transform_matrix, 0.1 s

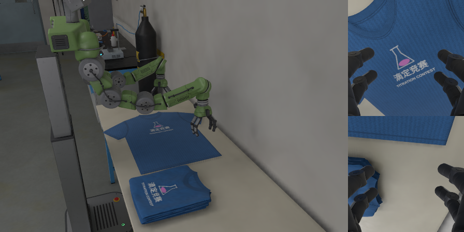R 613 -335 206, 2 -13 -99, 99 12 1, 87, tips 18 -51 147, 18 52 147, -18 52 147, -18 -52 147. L 549 224 183, 0 0 -100, 84 -54 0, 87, tips 18 51 147, 18 -52 147, -18 -52 147, -18 52 147. Base. Camera -1 -1530 982, 31 83 -46, 94 -35 0
right matrix: -0.120 0.993 0.024 0.613 0.984 0.122 -0.127 -0.335 -0.129 0.008 -0.992 0.206; gripper: 0.087; thumb: 0.018 -0.051 0.147; index: 0.018 0.052 0.147; middle: -0.018 0.052 0.147; ring: -0.018 -0.052 0.147
left matrix: 0.538 0.843 -0.002 0.549 0.843 -0.538 0.000 0.224 -0.001 -0.002 -1.000 0.183; gripper: 0.087; thumb: 0.018 0.051 0.147; index: 0.018 -0.052 0.147; middle: -0.018 -0.052 0.147; ring: -0.018 0.052 0.147
base: 0.000 0.000 0.000

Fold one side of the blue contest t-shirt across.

right matrix: -0.085 0.996 0.019 0.620 0.992 0.087 -0.090 -0.326 -0.092 0.011 -0.996 0.199; gripper: 0.076; thumb: 0.018 -0.045 0.147; index: 0.018 0.047 0.147; middle: -0.018 0.047 0.147; ring: -0.018 -0.047 0.147
left matrix: 0.415 0.910 -0.003 0.572 0.910 -0.415 0.000 0.242 -0.001 -0.003 -1.000 0.181; gripper: 0.076; thumb: 0.018 0.044 0.147; index: 0.018 -0.047 0.147; middle: -0.018 -0.047 0.147; ring: -0.018 0.047 0.147
